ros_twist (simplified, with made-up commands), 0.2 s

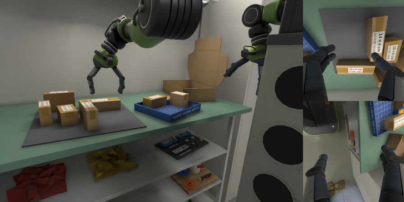R 174 -224 179, 34 0 -94, 94 0 34, 126, tips 0 -75 146, 12 74 147, -12 74 147. L 440 237 131, 0 -1 -100, 20 98 -1, 88, tips 0 53 145, 12 -52 147, -12 -52 147. Base. Camera -221 439 277, 82 -51 -27, -52 -85 4

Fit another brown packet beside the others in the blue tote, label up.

right_twist: {linear: {x: 0.000, y: 0.000, z: 0.000}, angular: {x: 0.00, y: 0.00, z: 0.00}}
right_gripper: {position: 0.126}
right_thumb: {thumb_x: 0.000, thumb_y: 0.000, thumb_z: 0.000}
right_index: {index_x: 0.000, index_y: 0.000, index_z: 0.000}
right_middle: {middle_x: 0.000, middle_y: 0.000, middle_z: 0.000}
left_twist: {linear: {x: -0.015, y: 0.177, z: -0.030}, angular: {x: 0.00, y: 0.01, z: 0.49}}
left_gripper: {position: 0.088}
left_thumb: {thumb_x: 0.000, thumb_y: 0.000, thumb_z: 0.000}
left_index: {index_x: 0.000, index_y: 0.000, index_z: 0.000}
left_middle: {middle_x: 0.000, middle_y: 0.000, middle_z: 0.000}
cmd_vel: {linear: {x: 0.000, y: 0.000}, angular: {z: 0.00}}
